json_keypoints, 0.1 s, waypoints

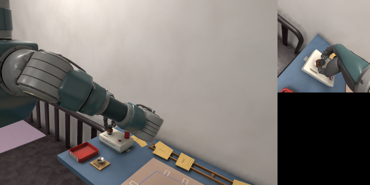R 549 -54 982, 1 0 -100, 99 -14 1, 34, tips 15 22 124, 23 71 126, 6 71 125, -10 40 66, -21 39 60. Base. Camera -248 -533 1471, 88 37 -29, 41 -90 11
{"arm": {"points": [548.4, -53.6, 1101.6, 522.4, -49.8, 981.4, 575.8, -57.6, 981.7], "thumb": [15.2, 22.3, 124.2], "index": [23.4, 71.3, 125.7], "middle": [6.3, 71.1, 125.0], "ring": [-9.8, 40.2, 66.0], "little": [-21.5, 38.8, 59.6]}, "base": [0.0, 0.0, 0.000]}

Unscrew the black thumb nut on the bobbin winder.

{"arm": {"points": [561.9, -65.3, 1101.2, 535.8, -62.5, 981.0, 589.3, -70.0, 981.3], "thumb": [15.1, 22.4, 124.2], "index": [24.4, 71.6, 125.7], "middle": [6.3, 71.0, 125.0], "ring": [-9.8, 40.2, 65.9], "little": [-21.1, 39.2, 58.9]}, "base": [-0.4, -0.2, -0.001]}
